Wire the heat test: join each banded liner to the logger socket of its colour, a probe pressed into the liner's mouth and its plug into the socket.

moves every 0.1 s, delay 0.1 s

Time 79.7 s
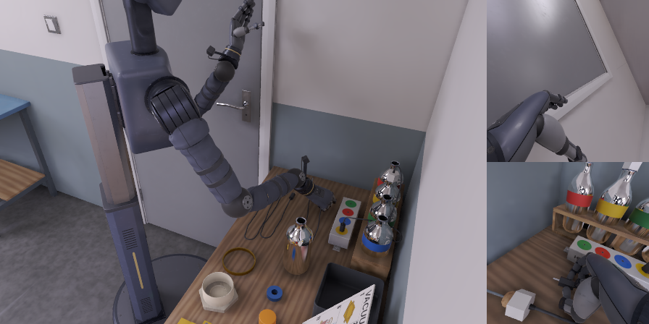C534 R578740530513591540595500468005t517532607i518560608m507544568r490540560l479539555e494679460 L511571580577436495533547418096t515512623i521394624m504394625r487393622l472396602e447674601

R500491500
R500494500m500501498r500501499
Rr499501499l500501499
hold
R500500501
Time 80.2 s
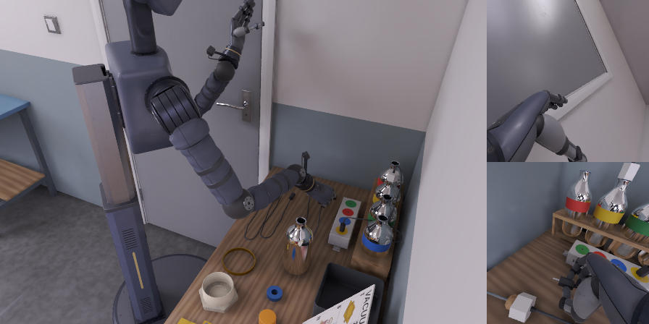C534 R578737529513591540595500468006t517532607i518560608m507545565r490541558l479541553e495678458 L511571581577436495533547418096t515512623i521394624m504394625r487393622l472396602e447674601

Rr500501499
hold
R500499500
R500496498496499499500
R500492497492497498500
R500488495489495498500
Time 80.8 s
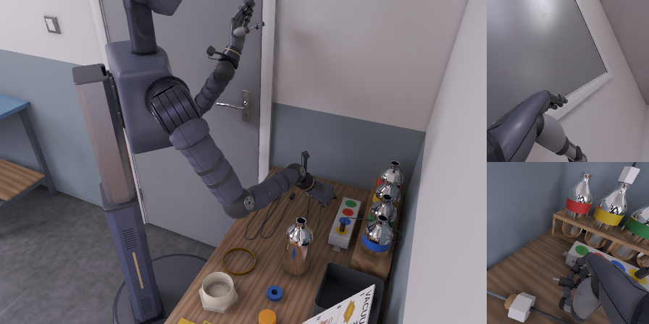C534 R578735529514593535595497470006t517532607i518560608m507545565r490542557l479541552e496678458 L511571580577436495533547418096t515512623i521394624m504394625r487393622l472396602e447674601

R501484494486494498500
R501482493484493497500
R501482493483492496500
R500482492482492497500
R501481492483492497500
